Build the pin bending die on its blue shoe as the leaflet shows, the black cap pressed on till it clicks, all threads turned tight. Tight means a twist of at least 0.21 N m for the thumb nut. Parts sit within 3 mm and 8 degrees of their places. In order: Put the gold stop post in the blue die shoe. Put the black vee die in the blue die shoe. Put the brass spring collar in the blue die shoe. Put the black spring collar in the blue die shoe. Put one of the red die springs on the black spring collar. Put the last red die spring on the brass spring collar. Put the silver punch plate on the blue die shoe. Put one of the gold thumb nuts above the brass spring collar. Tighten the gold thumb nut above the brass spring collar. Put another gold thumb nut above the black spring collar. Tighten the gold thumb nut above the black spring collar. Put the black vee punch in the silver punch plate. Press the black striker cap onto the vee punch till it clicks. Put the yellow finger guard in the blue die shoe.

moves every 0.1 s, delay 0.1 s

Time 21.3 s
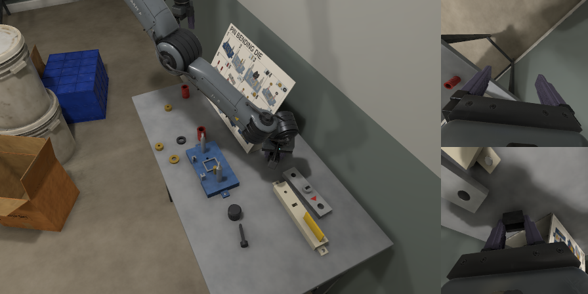C550 R545698408505595530401500515039e472606419 L459671563500600500549500587094e373598584

R498489495500517500500
R498489494500518500500
R499489493500518500500
R499489493500518500500
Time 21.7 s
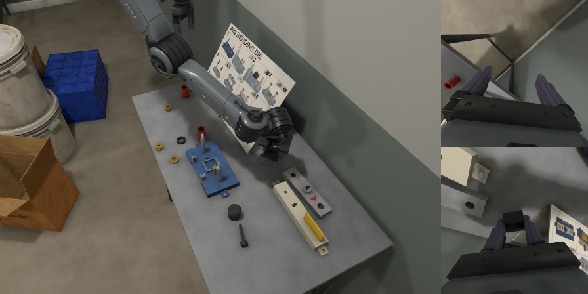C550 R544694405512595528408500540039e466612424 L459671563500600500549500587094e373598584

R498489493500518500500
R498490493500518500500
R498490493500519500500e491507517
R498490492500519500500e492507517
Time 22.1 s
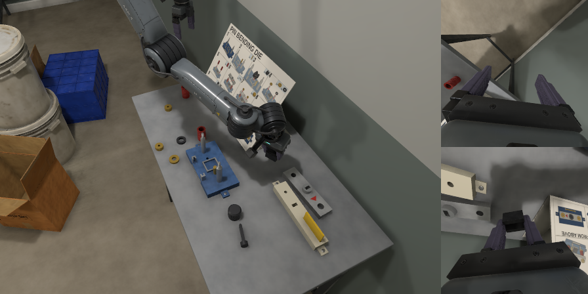C550 R543689402520595523423500564039e461615430 L459671563500600500549500587094e373598584

R497491492500518500500e492506515
R497490491500518500500
R497490491500518500500
R497491491500518500500
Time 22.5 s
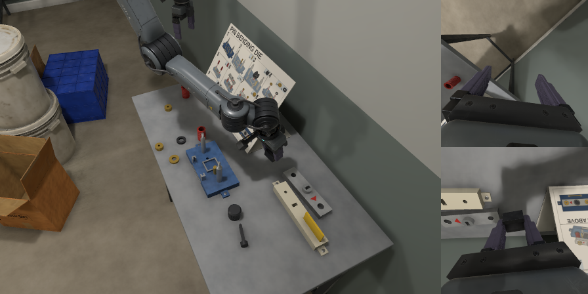C550 R541685399525595517444500583039e457618436 L459671563500600500549500587094e373598584

R496492491500518500500
R496493490500518500500
R496495490500518500500
R497500492500515500500
